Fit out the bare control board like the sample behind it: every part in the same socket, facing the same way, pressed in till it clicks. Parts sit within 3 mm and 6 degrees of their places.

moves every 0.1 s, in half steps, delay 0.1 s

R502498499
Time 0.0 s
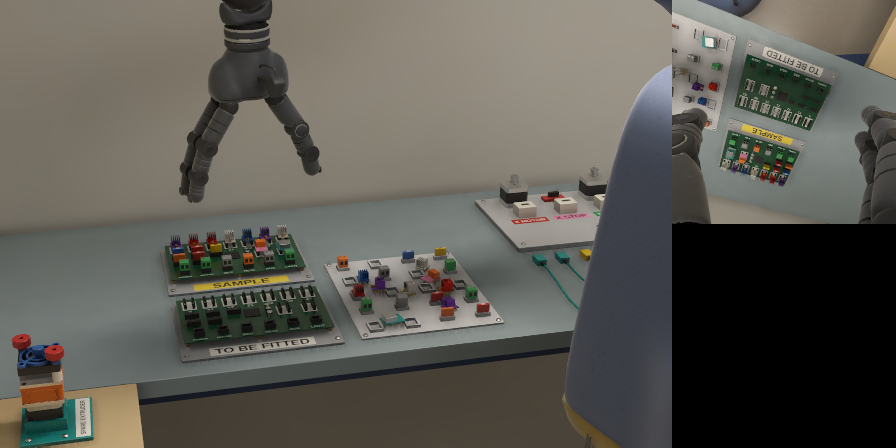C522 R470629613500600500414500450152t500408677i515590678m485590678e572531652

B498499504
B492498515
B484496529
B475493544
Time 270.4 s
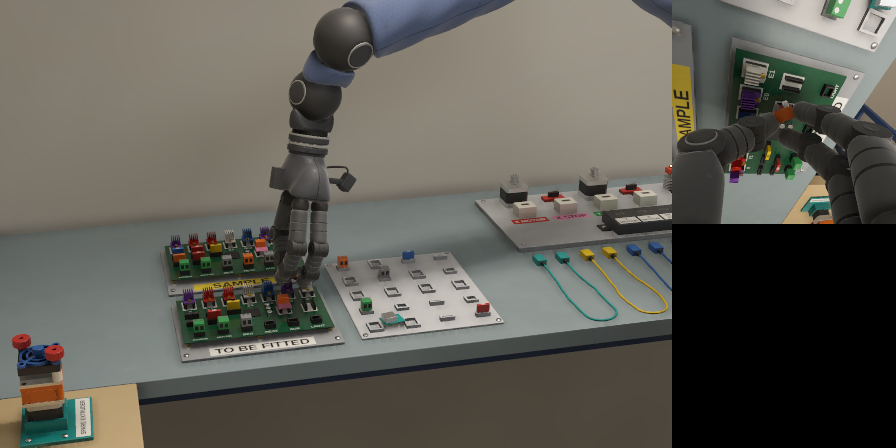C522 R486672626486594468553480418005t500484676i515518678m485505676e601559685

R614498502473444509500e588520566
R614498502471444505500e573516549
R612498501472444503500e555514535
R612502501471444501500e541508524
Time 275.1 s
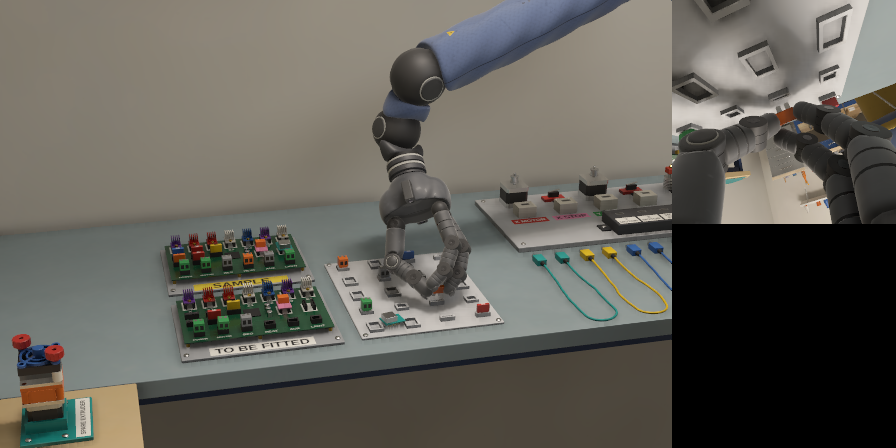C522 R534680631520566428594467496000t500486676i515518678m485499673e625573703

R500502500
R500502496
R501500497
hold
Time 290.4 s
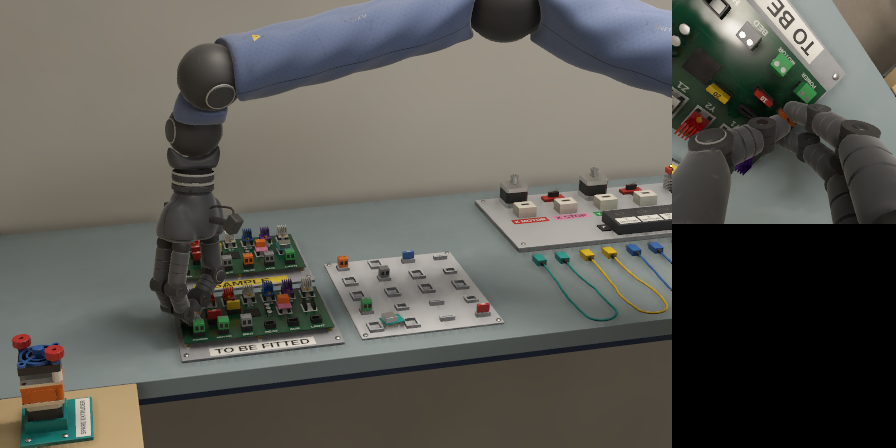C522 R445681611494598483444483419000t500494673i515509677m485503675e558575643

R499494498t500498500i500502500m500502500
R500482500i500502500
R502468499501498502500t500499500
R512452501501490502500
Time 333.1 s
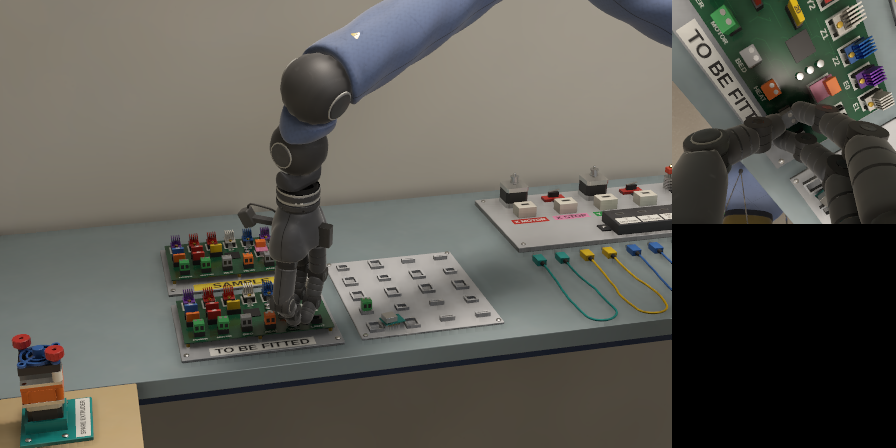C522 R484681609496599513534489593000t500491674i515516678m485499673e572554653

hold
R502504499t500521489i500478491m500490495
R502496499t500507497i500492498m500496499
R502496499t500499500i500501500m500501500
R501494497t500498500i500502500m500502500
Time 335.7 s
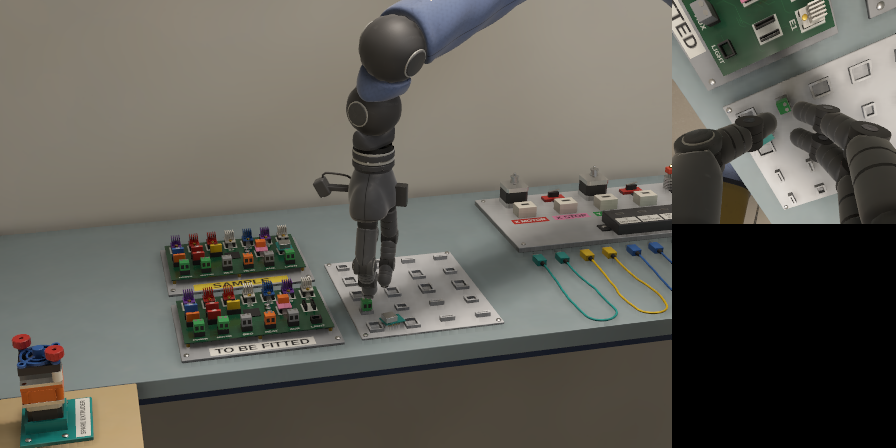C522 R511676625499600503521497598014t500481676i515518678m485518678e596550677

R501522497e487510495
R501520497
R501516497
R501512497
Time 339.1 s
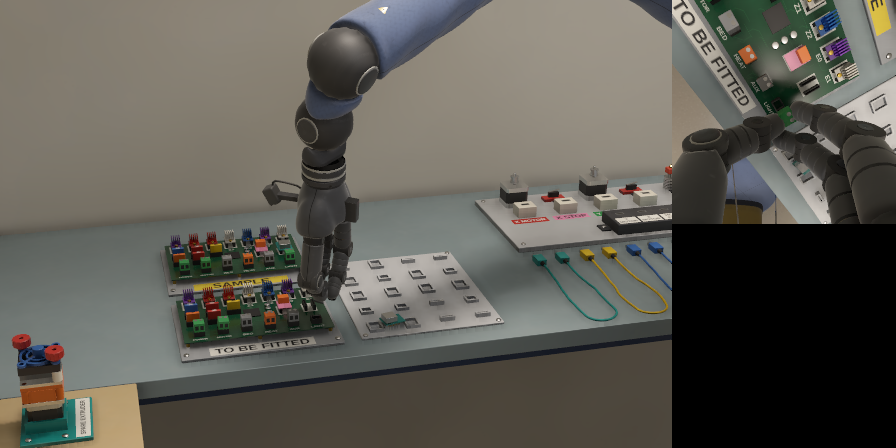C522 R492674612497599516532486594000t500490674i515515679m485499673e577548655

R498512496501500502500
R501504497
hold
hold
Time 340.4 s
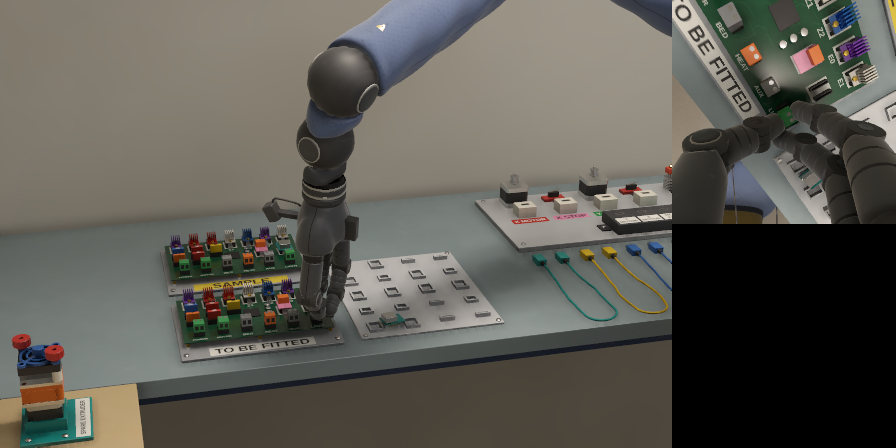C522 R492679611495599515531487594000t500490674i515515679m485498673e577551657

R501510497
R501508497499500498500
hold
hold
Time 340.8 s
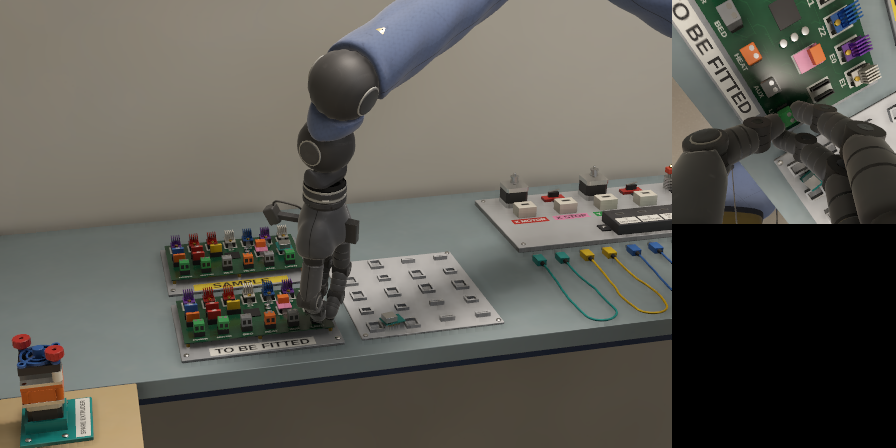C522 R492679611495599515531487594000t500490674i515515679m485499673e577551657

R501512497
R501516497t500524487i500466482
R501518497
R501518497
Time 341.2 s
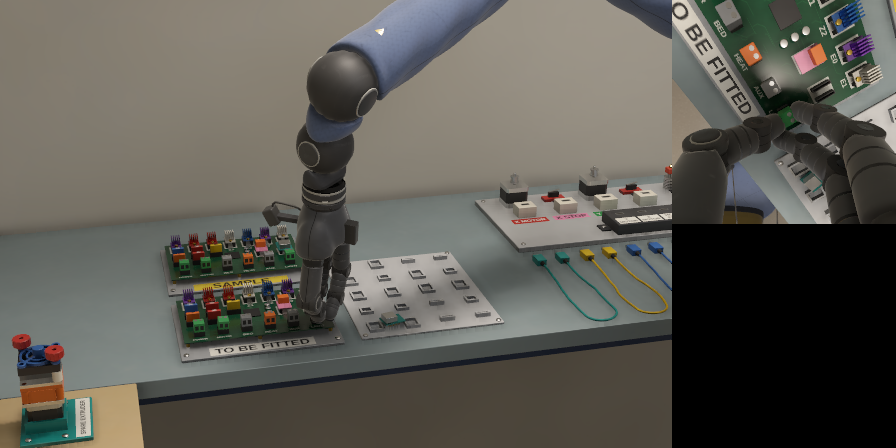C522 R492680611496599515531487594000t500490674i515515679m485499673e576552657

Rt500527484i500470486
hold
hold
R503504496t500514493i500484494m500493497
R503496496t500499500i500499500m500499500
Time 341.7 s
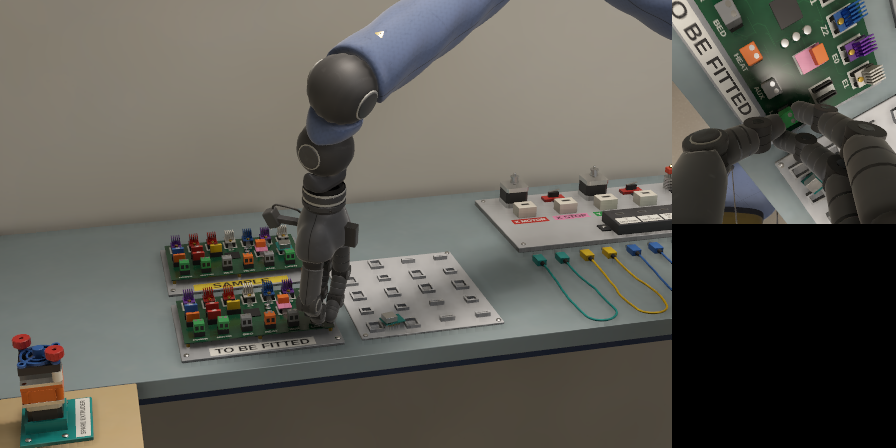C522 R492681611495599515531487594000t500491674i515516679m485499673e576552657

R501494497t500498500i500501500m500501500
R501492497t500497500i500502500m500503500
R503482496t500497500i500503500m500504500
R505468497t500502500i500499500m500501500
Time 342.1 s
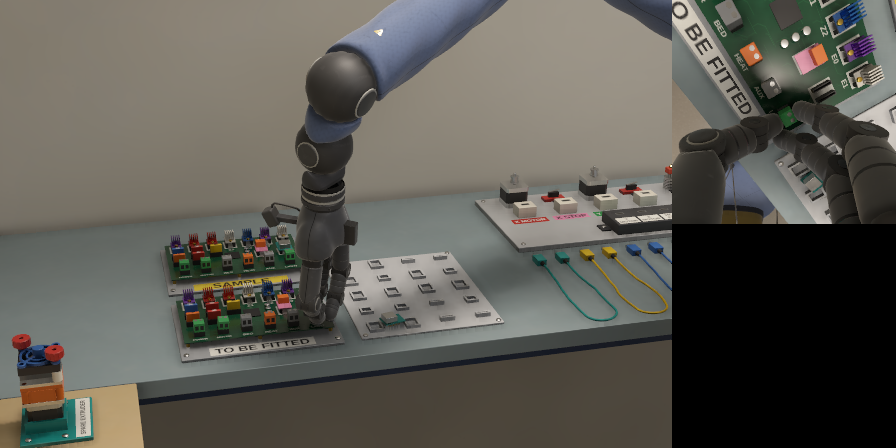C522 R492680611496599515531487594000t500487674i515518679m485500673e577551657

R516456501499496498500t500497501i500503499m500511502
R531452505497490495500t500495502i500501499m500514504
R559462511496482487500t500493502m500514504
R584474517495476480500t500495501m500510503e540474527
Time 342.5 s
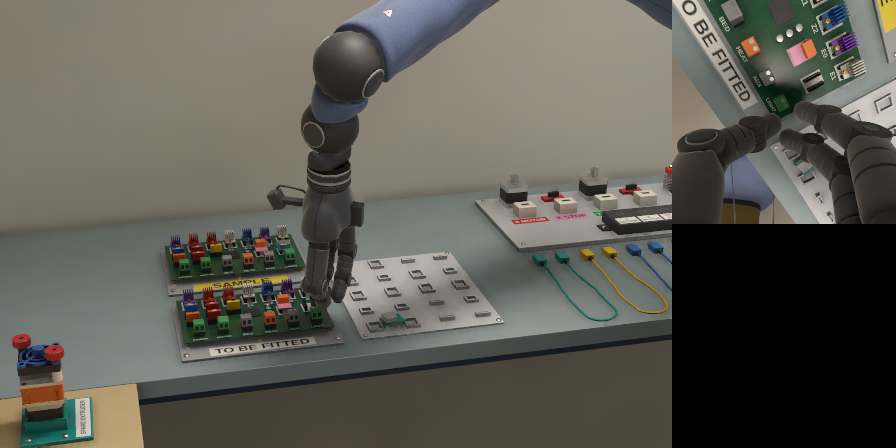C522 R497671612497599513526488596010t500483676i515520678m485511676e583545660

R594492518494474479500e538482528
R588506515494474479500t500498500
R565522510497480484500m500502501
R541528506498488487500
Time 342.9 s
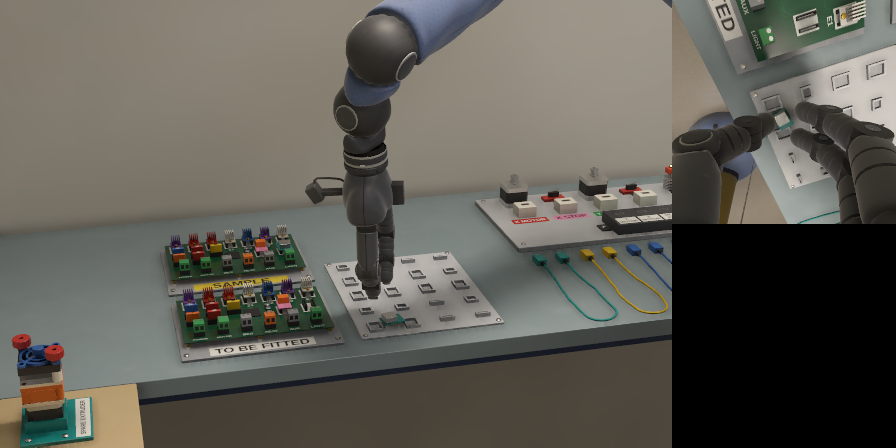C522 R515671616509599510506490599017t500479676i515520678m485518678e590543666

R521524501
R506512499
R501504497
hold
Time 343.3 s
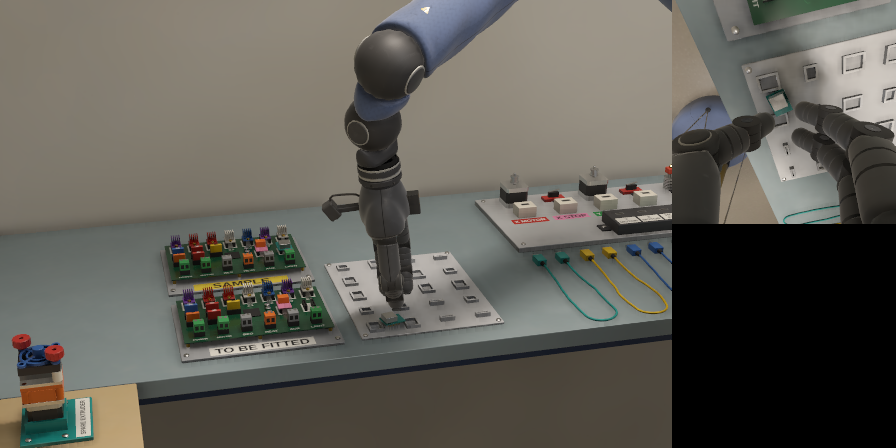C522 R519675617513599510502490599018t500479676i515520678m485519678e589545666

hold
hold
R503506496500498500500
R504516494499498498500
R504522494
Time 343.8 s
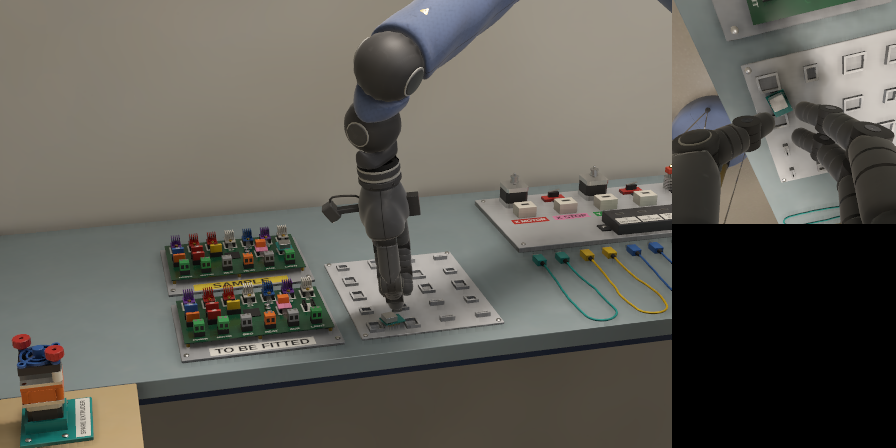C522 R519676616513599510502490599018t500479676i515520678m485519678e588546666

R502522495
R500520496
R501516497
R501510497
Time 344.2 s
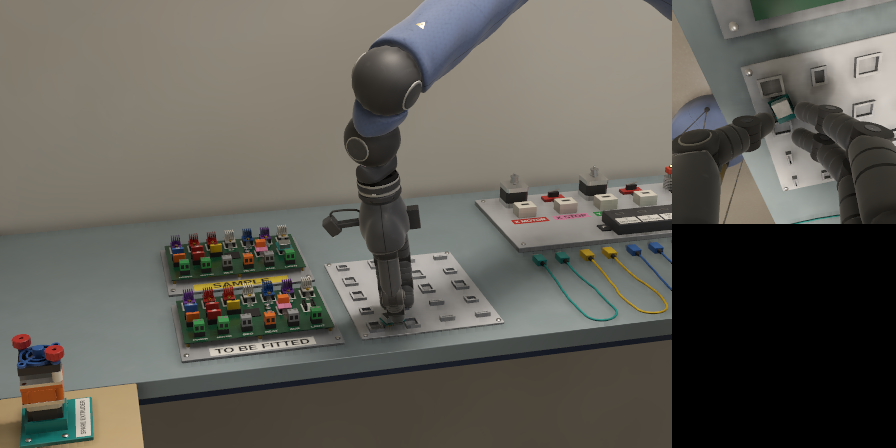C522 R519681616514599509501490600018t500479676i515520678m485519678e587549667

R501506497
hold
hold
Rt500503501i500495500m500495500
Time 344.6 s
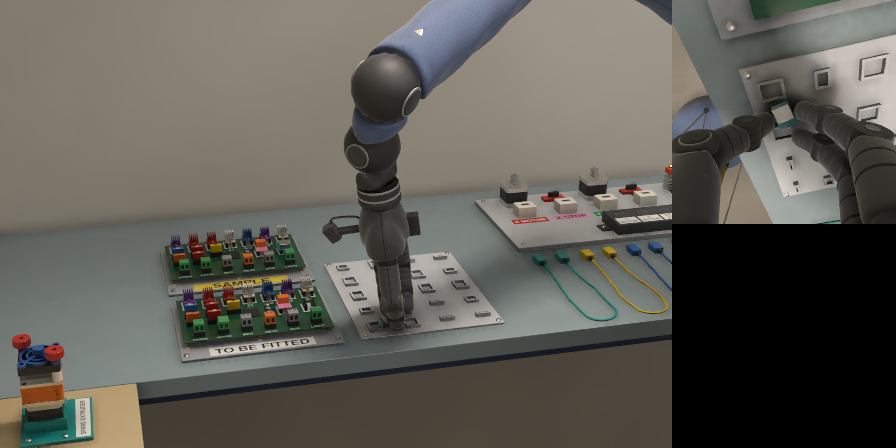C522 R519683616513599509501490600018t500479676i515520678m485519678e586549667

Rt500504501i500494500
Rt500505500i500494500m500494500
Rt500501500i500499500m500494500
Rt500500499i500499499m500494500
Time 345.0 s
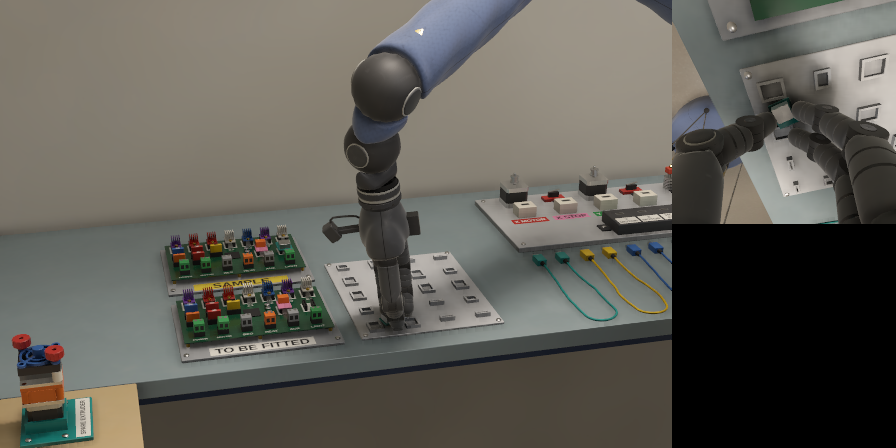C522 R519683616513599509501490600012t500482677i515517679m485514678e586549667

Rm500494500
Rt500503499i500496499m500499499
Rt500507498i500494498m500498498
hold
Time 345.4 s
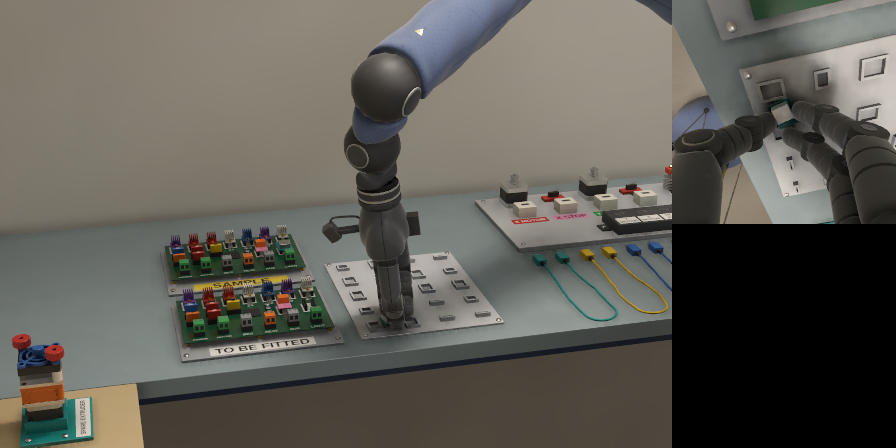C522 R519683616513599509501490600009t500481677i515517679m485509678e586549667

Ri500494498
Rt500506498i500493498m500499500
Rt500507498i500492498m500498500
Rt500507497i500491497m500498499
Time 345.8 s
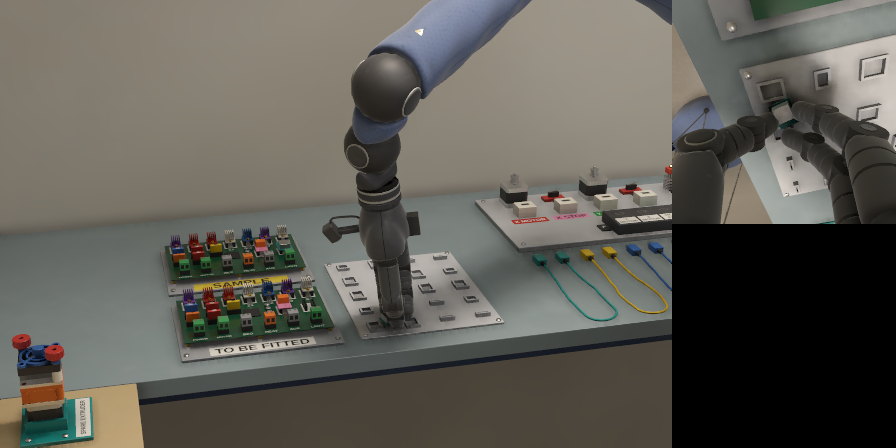C522 R519683616513599509501490600007t500483676i515517679m485508677e586549667

R501496497t500508497m500498499
R501486497t500509497i500489496m500497499
R501474497i500488496
R499464498500502500500t500510496m500496498
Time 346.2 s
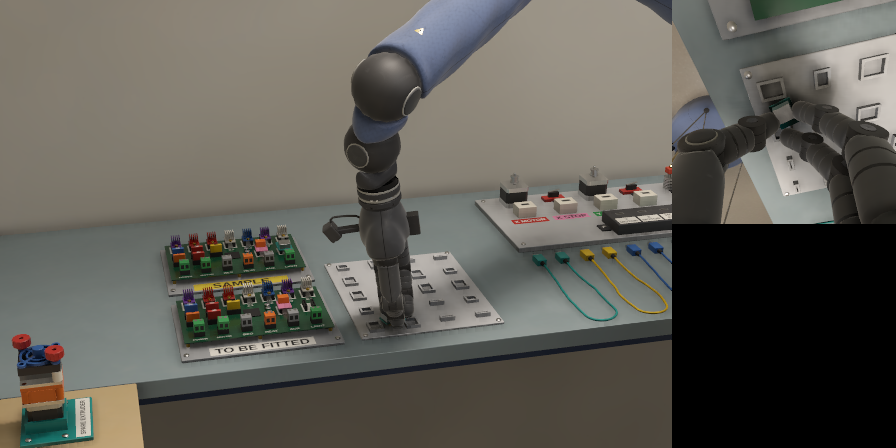C522 R519681616513599509501490600005t500484676i515517679m485506676e587548667

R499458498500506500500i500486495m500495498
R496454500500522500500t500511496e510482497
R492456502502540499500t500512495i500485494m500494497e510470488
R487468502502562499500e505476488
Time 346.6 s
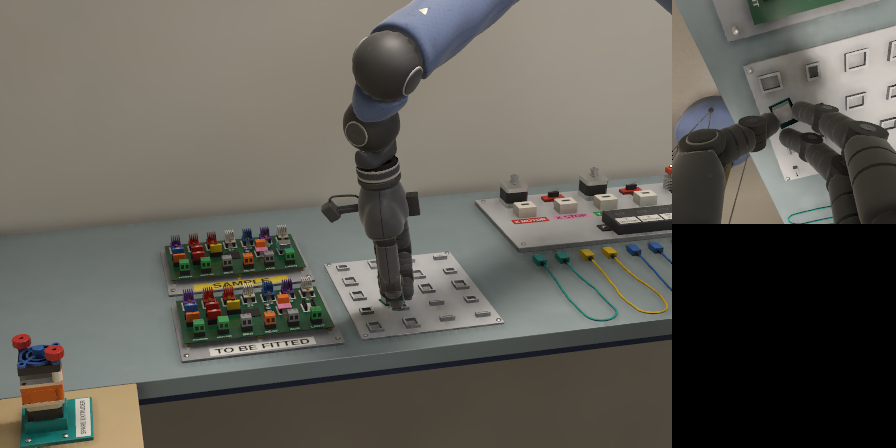C522 R519673616514599508512491599004t500484676i515517679m485506676e590543666

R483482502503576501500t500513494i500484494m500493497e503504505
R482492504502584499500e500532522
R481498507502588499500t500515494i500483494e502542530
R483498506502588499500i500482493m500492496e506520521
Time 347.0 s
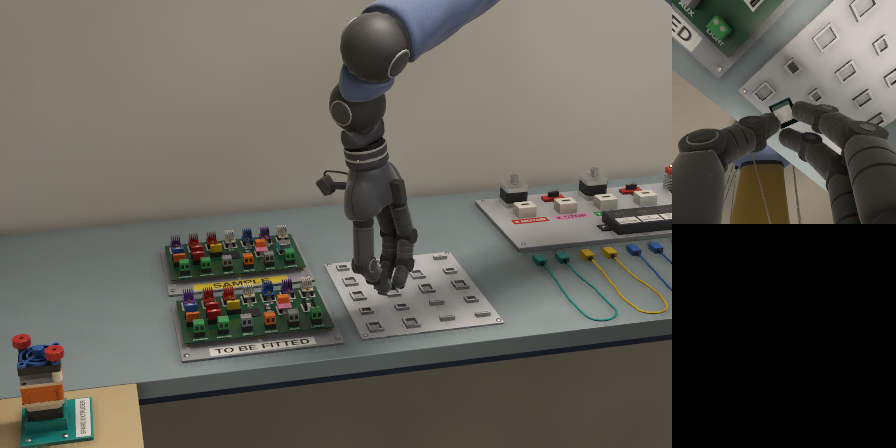C522 R515670617517599500563489577004t500485676i515517679m485505676e590546669

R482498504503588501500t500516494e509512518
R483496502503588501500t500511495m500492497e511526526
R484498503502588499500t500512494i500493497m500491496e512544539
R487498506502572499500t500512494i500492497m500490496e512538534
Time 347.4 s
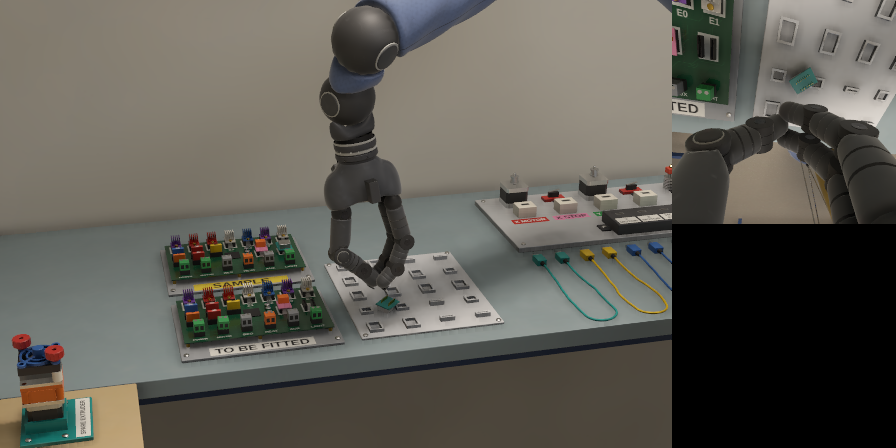C522 R511670618514599491596488524000t500493673i515505675m485503675e593550674

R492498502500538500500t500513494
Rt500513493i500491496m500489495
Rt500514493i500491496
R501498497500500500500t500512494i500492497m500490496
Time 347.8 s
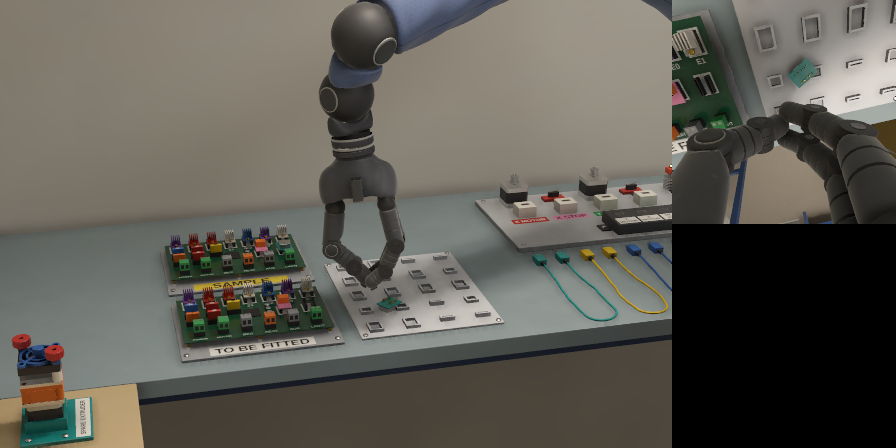C522 R510670619512599488599488500000t500494673i515504675m485503676e594553676

Rt500503499i500500501m500498500
Rt500478509i500521508m500524509
Rt500447511i500553510m500557510
Rt500424504i500579502m500567505
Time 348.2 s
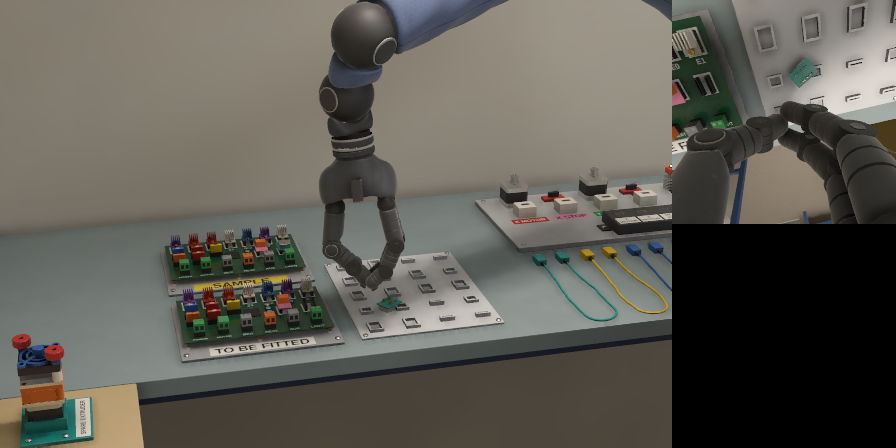C522 R510670619512599488599488499009t500483679i515514680m485514681e594553676

Rt500441497m500564495
Rt500464492m500538492
Rt500485494i500516494m500521493
Rt500491496i500507497
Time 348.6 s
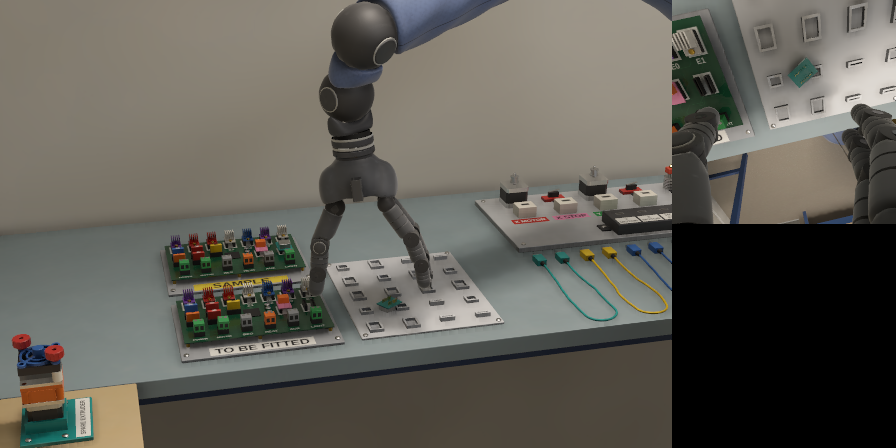C522 R510670619512599488599488499149t500413679i515585680m485585681e594553676

Rt500498498i500502498m500502498
R503500501501512502500t500508499i500491499m500492499
R506504504502528504500t500512500i500488500m500488500
R510510511503546505500t500513500i500489500m500488500
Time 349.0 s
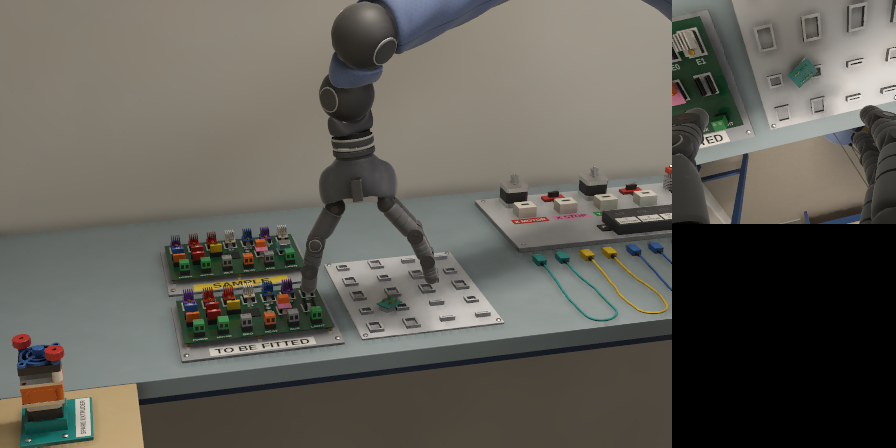C522 R510670619510599488599489493147t500414677i515583678m485584678e596554679

R512516514504562507500t500509500i500489500m500488500
R514520515505574506500t500507500i500489500m500489500e539540548
R515520517505584506500t500505500i500489500m500489500e538536541
R514520515507582505500t500505500i500489500m500488500e530532534
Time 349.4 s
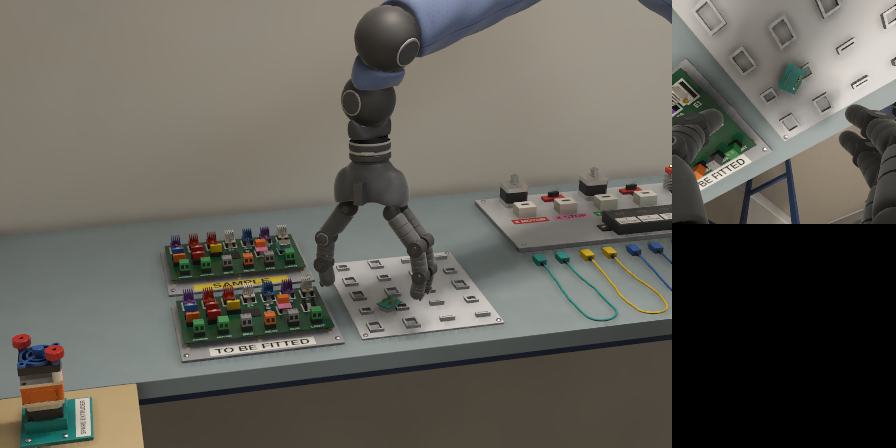C522 R512674623500599488586494449120t500427677i515569678m485569678e604562688

R513518513507572505500t500506500i500488500m500488500e521528525
R510512511506558504500t500508500i500488500m500488500e512518514
R508510507505544502500t500509500i500488500m500488500
R506508504504526500500t500509499i500488498m500488497
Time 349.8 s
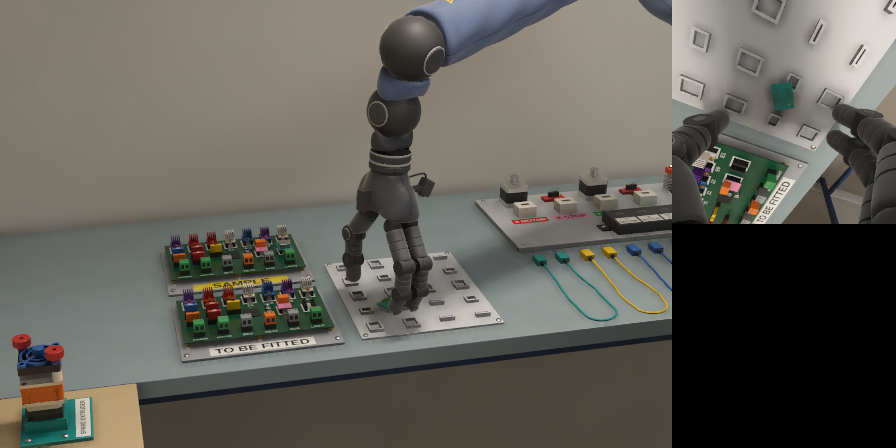C522 R514678626492600494551499414098t500434677i515555678m485555678e607565691

R502508499t500509500i500488493m500488492
R501504497500502500500t500509500i500488487m500488486
Rt500509500i500488484m500488485
Rt500509498i500489489m500489490
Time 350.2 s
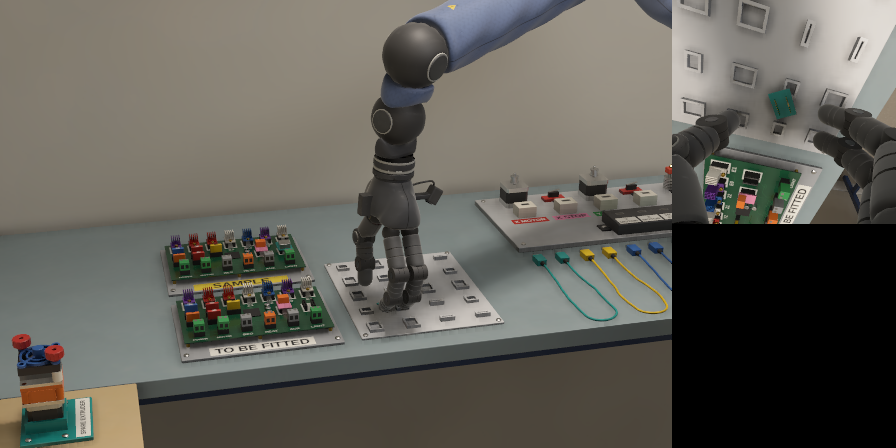C522 R515680627492600496544500410071t500445677i515539668m485538667e607566692

Rt500512490i500490494m500490495
Rt500512486i500491499m500491499
Rt500512485i500494500m500494500
Rt500510490i500496500m500497500
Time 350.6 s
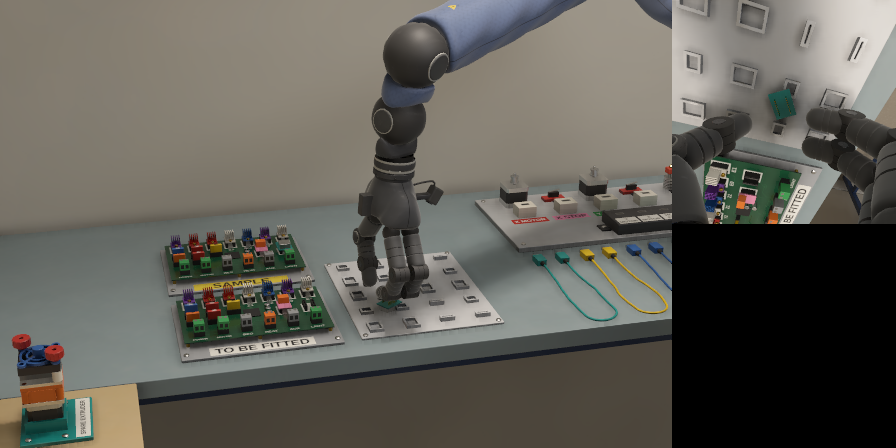C522 R515680627492600496544500410044t500461666i515527660m485526660e607566692

Rt500508496
Rt500507499
Rt500506500
hold
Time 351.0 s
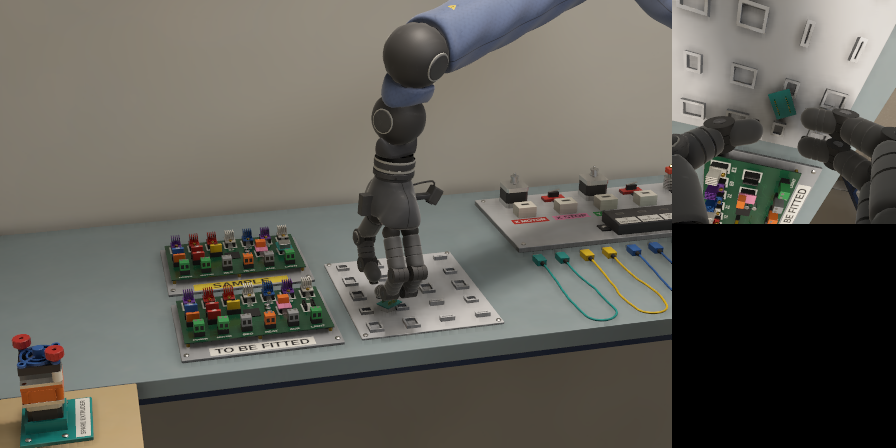C522 R515680627492600496544500410031t500471659i515524660m485524660e607566692

Rt500503500
hold
hold
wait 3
R499508498496500502500i500499500m500499500
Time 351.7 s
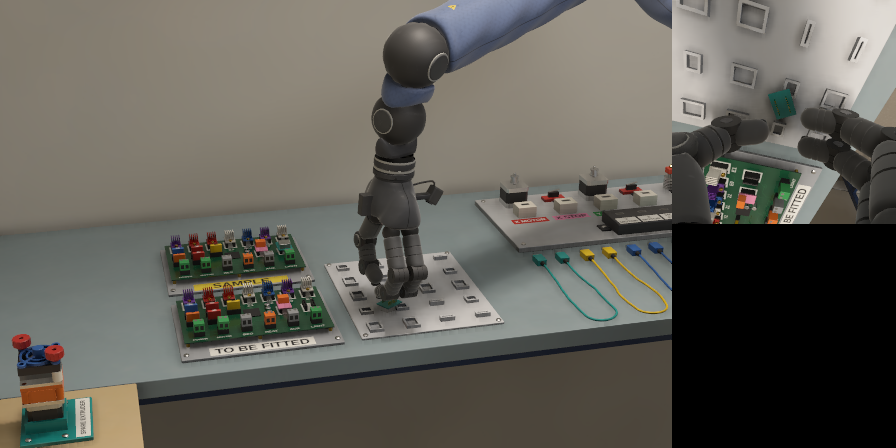C522 R515680627492600496544500410028t500475659i515524660m485524660e607566692

R499520498492500502500
R500526500492500502500
R500524500
R501518497
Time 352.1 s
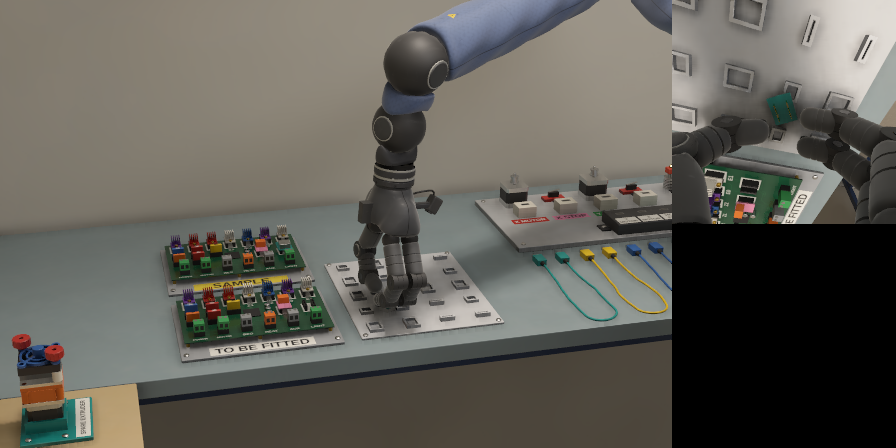C522 R514685627491599491544496410026t500475659i515523660m485524660e608571694

R501512497
hold
hold
R501498497
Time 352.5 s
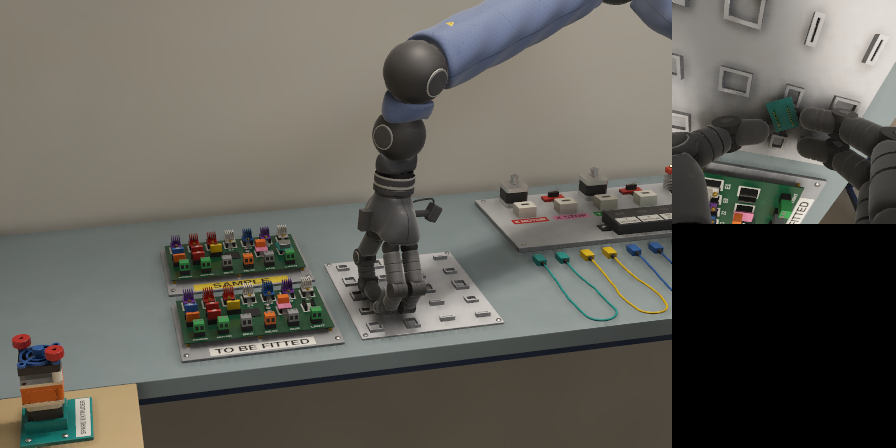C522 R514687627491599491544496410026t500475659i515523660m485524660e608572694

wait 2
R501500497
R501502497
R501504497
R501504497
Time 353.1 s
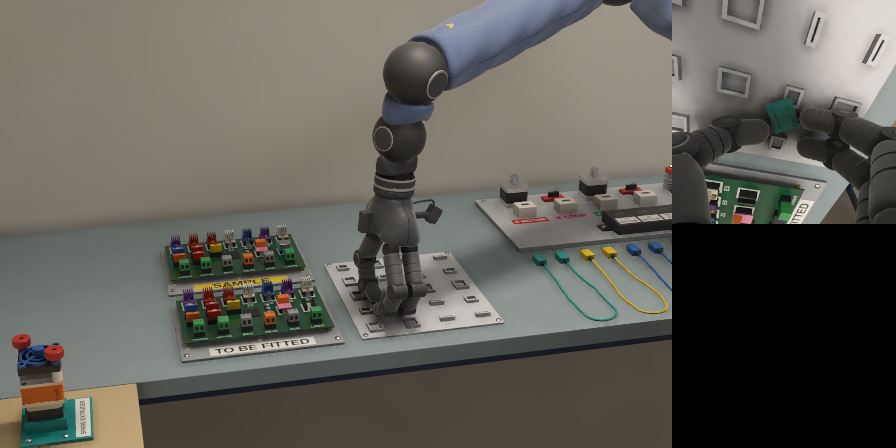C522 R514688627491599491544496410026t500475659i515523660m485524660e608573694

R501502497
R501498497
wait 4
Ri500501501
Rt500501500i500499501m500498500
Rt500505500i500495500m500495500
Rm500495500
Rt500504500i500495500m500495500
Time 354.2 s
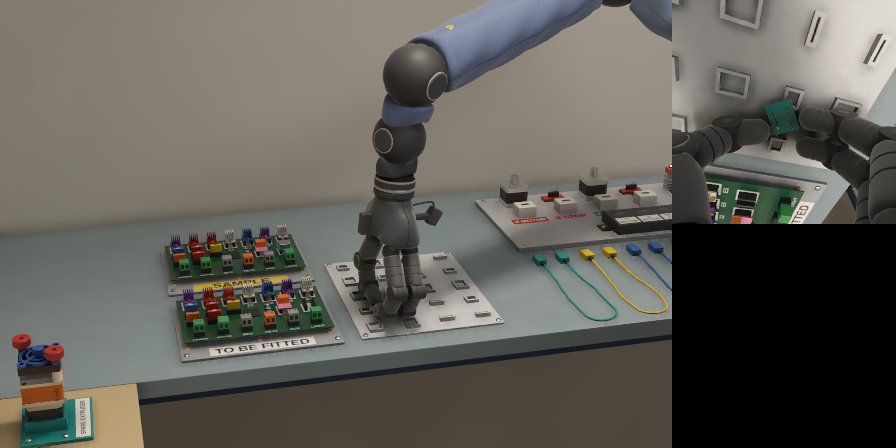C522 R514688627491599491544496410021t500477659i515521660m485521660e607573694

Rt500499500i500500501m500495500
Rm500495500
Ri500501500m500495500
Rm500495500
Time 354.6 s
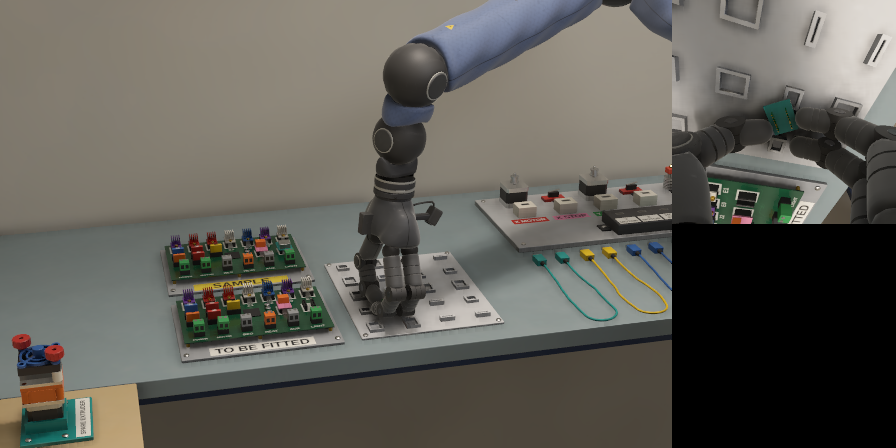C522 R514688627491599491544496410018t500477659i515520660m485515660e607573694

Rm500495500
R501500497m500495500
Rt500502499i500499500m500500499
Rt500504499i500498500m500499499
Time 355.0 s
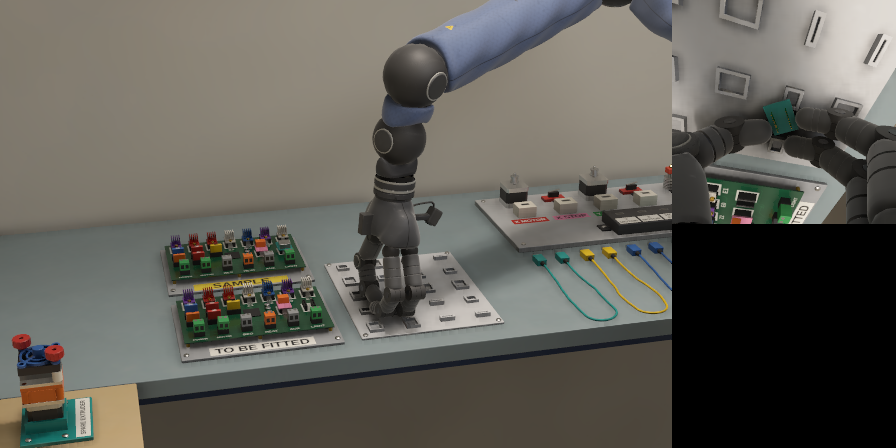C522 R514688627491599491544496410015t500477659i515520660m485511661e607573694

Rm500498498
Rt500504499i500497500
Ri500497499m500497498
hold
hold
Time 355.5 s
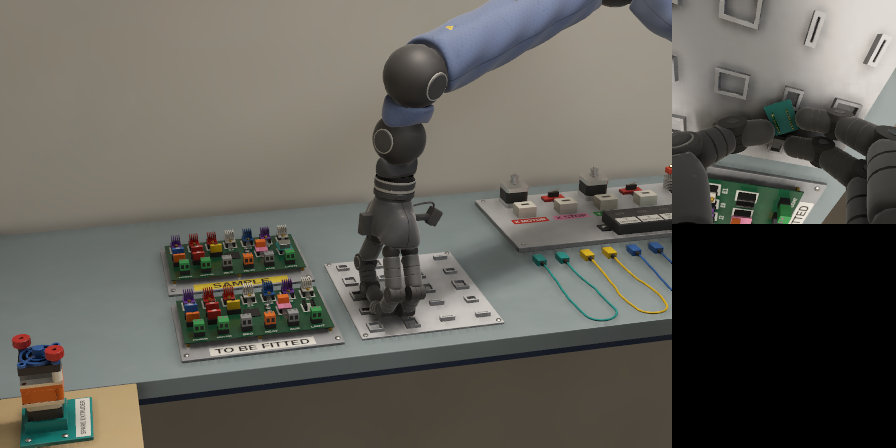C522 R514688627491599491544496410013t500480658i515519659m485511660e607573694

R501494497m500497499
R499488498
R500482500
R502478499
R504474498499502503500t500503499i500496499
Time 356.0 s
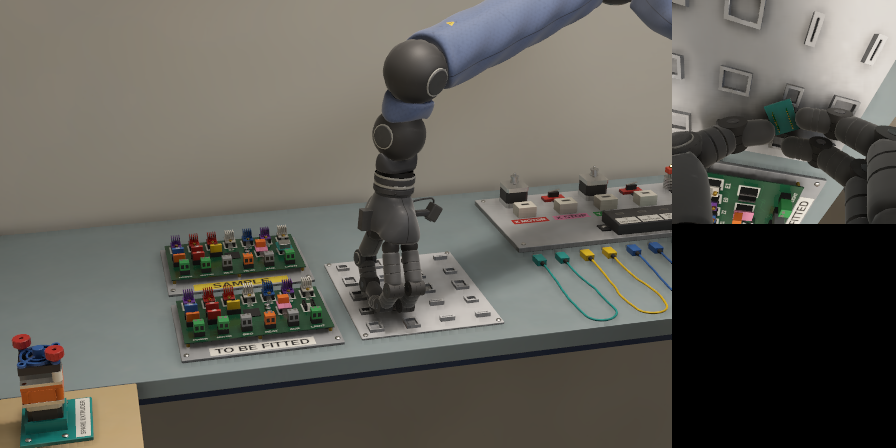C522 R514685627490599491544496410011t500480658i515519660m485508659e608572694

R505472497496506506500
R511474499490512512500
R514480502485518519500
R519490506482522527500
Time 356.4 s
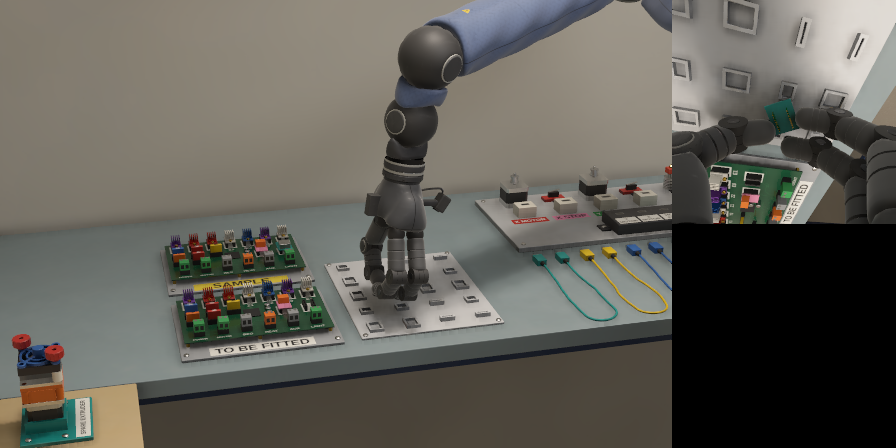C522 R516681627482597487537494407011t500480659i515519660m485508659e618574700

R523496506480526532500
R525498506481528534500e620562557
R526500503482530536500e620562550
R525500501483530537500e616566541
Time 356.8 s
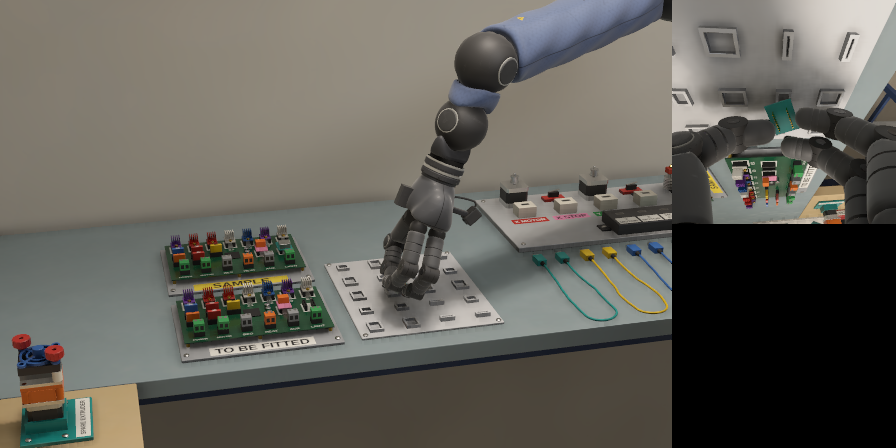C522 R520680629456588481520489403011t500480659i515519660m485508659e640585711

R523500502485528538500
R521500503489524537500
R519502502491522531500
R515502499494518523500
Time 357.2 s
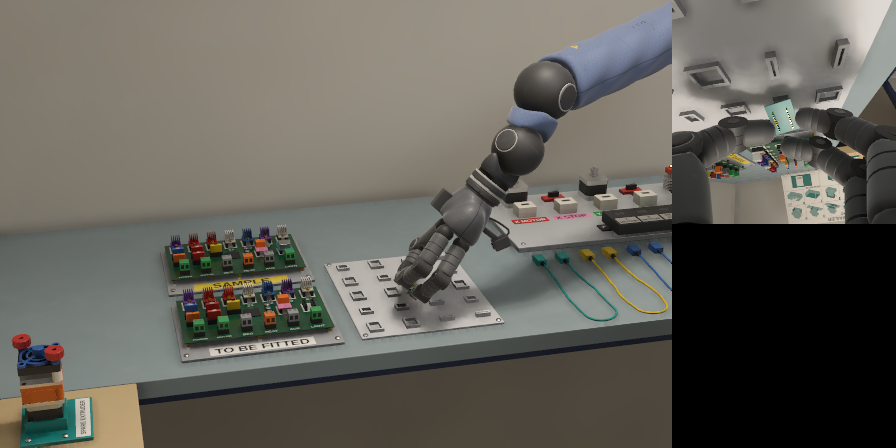C522 R524680630433573484505484402011t500480659i515519660m485508659e659597717

R511502499495512518500
R506504499498506510500
R504506498500502504500
hold
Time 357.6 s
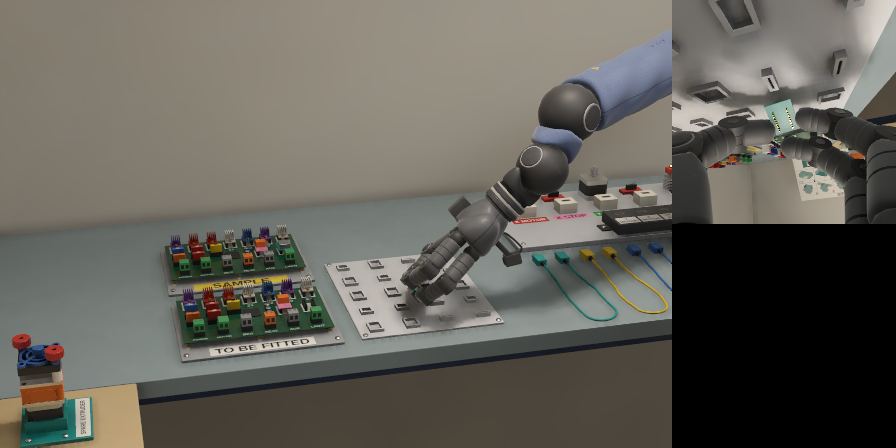C522 R525681630427567487501482402011t500480659i515519660m485508659e664602718

Ri500495498m500499500
R501498497
hold
R501500497498500501500
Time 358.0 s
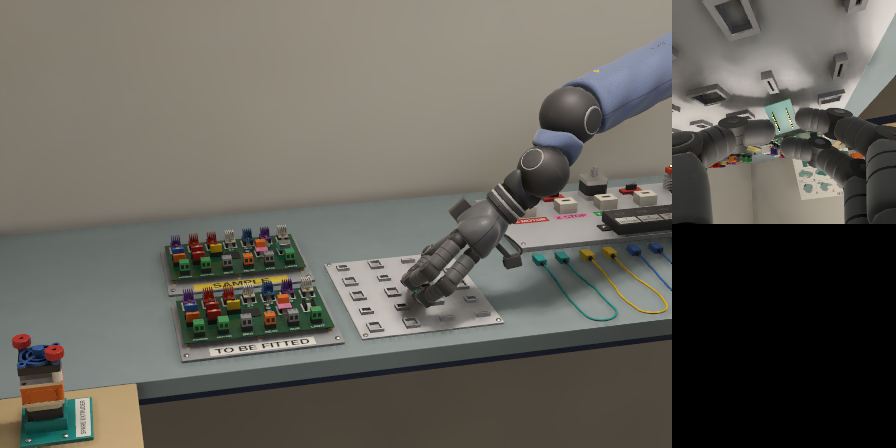C522 R525682630427567487501482402011t500480659i515519660m485507659e664603718

R504504498496502500500
R504508500496504500500
R504508500
R504506498
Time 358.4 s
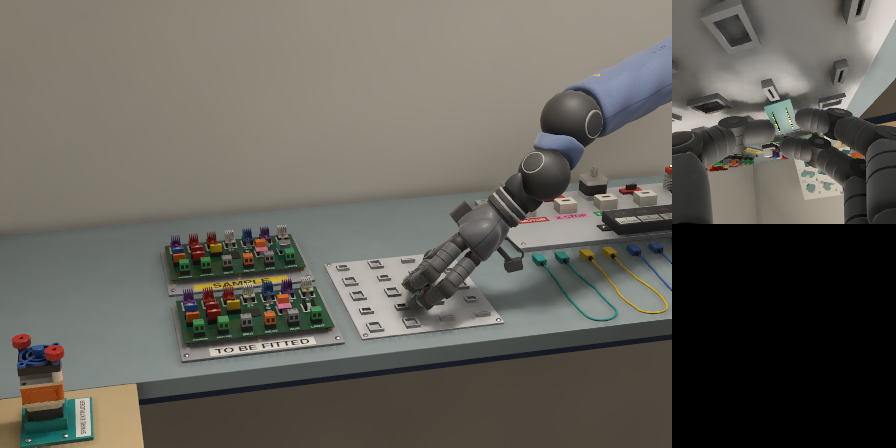C522 R526684631426566487499479402010t500480659i515519660m485507659e666605718

R506500499
R508498498
R513492500
R516490501
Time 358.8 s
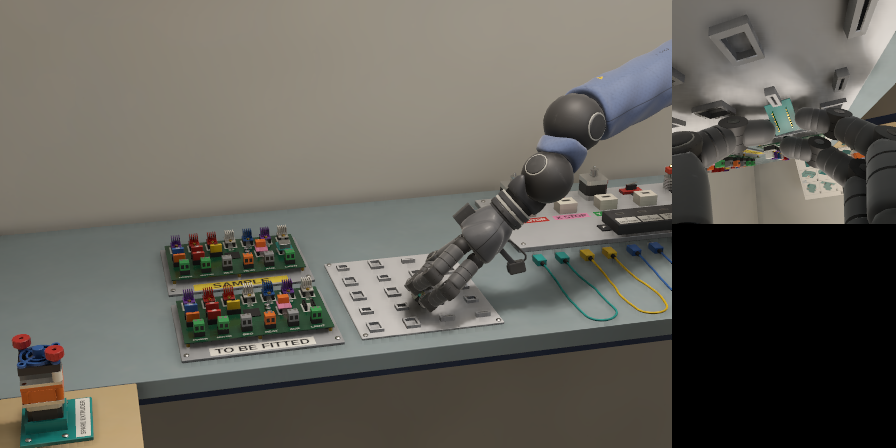C522 R527684631426566487499479402010t500480659i515519660m485507659e668605718

R519488502
R521492501t500503499i500497500m500499500e526494503
R523496502499500498500i500497499
R521502503
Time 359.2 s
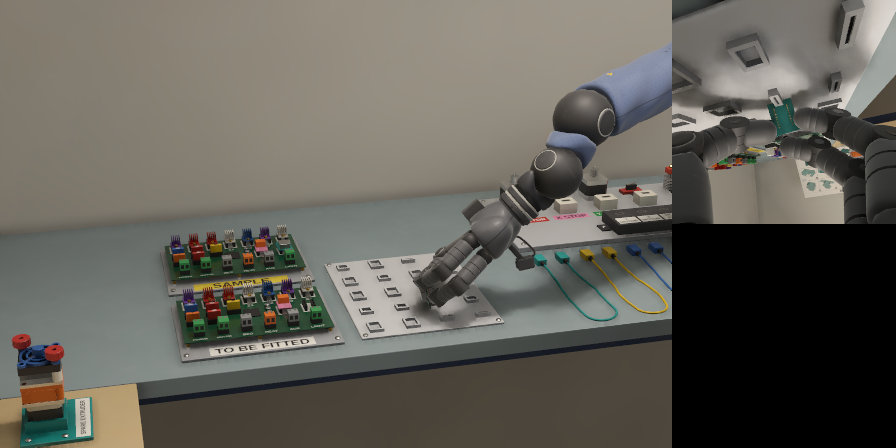C522 R531682632426566486499479402008t500482659i515519661m485507659e672604718

R517506503
R514508502i500494497m500499500
R512508501i500497499
R512512501t500503499
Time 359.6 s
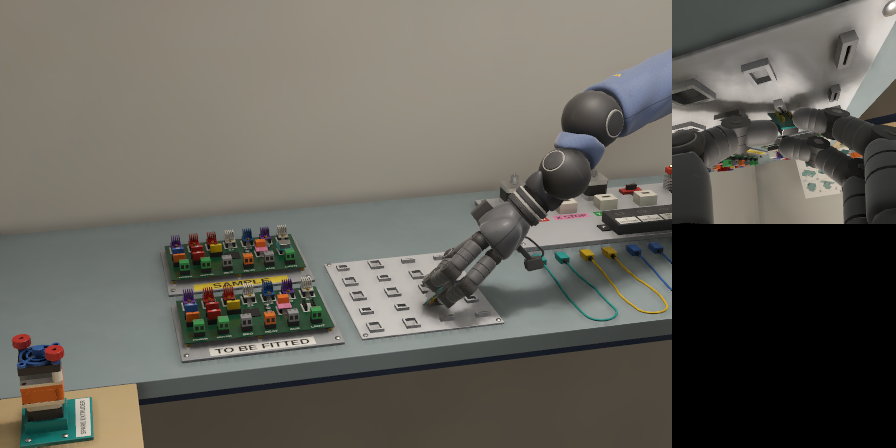C522 R533683632426566486499479402006t500483658i515517660m485506659e675605718

R513514500i500496499
R515514499
hold
hold
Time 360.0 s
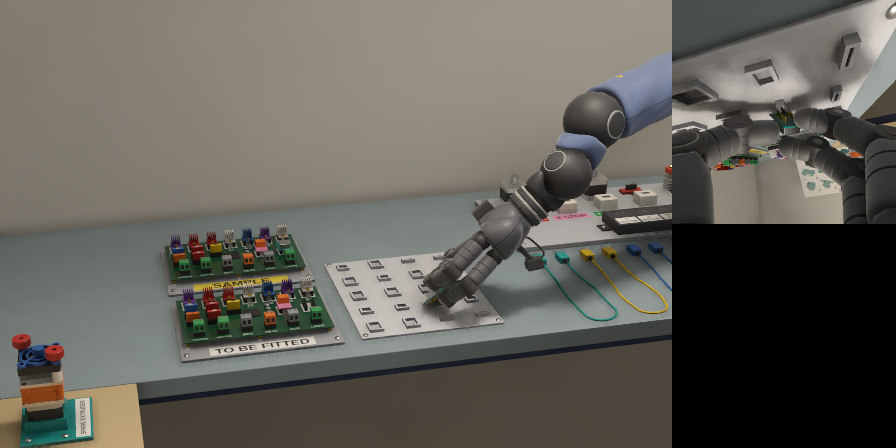C522 R534683633426566486500479402005t500484658i515518661m485506659e677605718

R508508498
R503502496
R501498497
R498496496
